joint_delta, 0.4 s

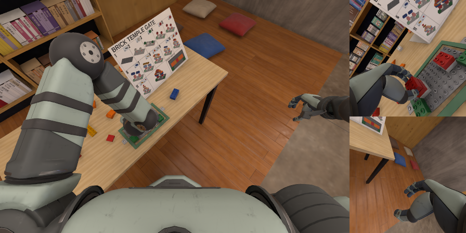R joints 137 102 60 123 78 17 -62, 390 -443 939, -2 0 -100, 98 -17 -2, 44, tips 13 11 104, 20 67 105, 5 68 105, -8 34 55. L joints 109 -1 32 122 66 25 72, 408 190 788, 1 2 -100, -73 -68 -2, 26, tips 12 -20 104, 21 -58 105, 4 -59 105, -8 -36 47. Torso joints 708. Base. Head 0 62. Camera 116 -1 1424, 47 0 -88, 0 -100 0

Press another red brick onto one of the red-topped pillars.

R500499500500500500501499t500500500i500500500m500500500r500500500 L497503495498496504495485t503473490i498515496m500514495r500500500 B500500500
